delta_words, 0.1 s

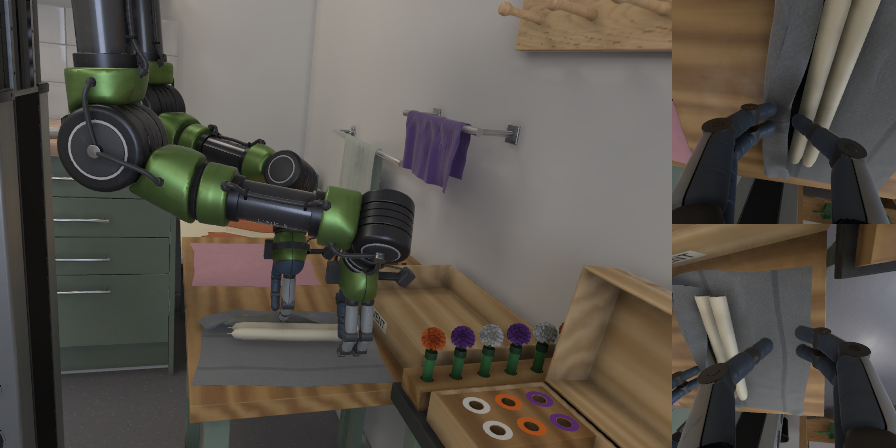R 57 395 737, -3 99 13, 23 13 -96, 24, tips 0 -21 146, 12 20 147, -12 20 147. L -53 416 866, -3 99 14, 20 14 -97, 17, tips 0 18 146, 12 -17 147, -12 -17 147. Camera 455, 3 28 96, 99 -10 0

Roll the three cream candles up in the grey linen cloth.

R close 1t500500500i500500500m500500500 L left 1 down 2 away 3 close 6t500498500i500502500m500501500
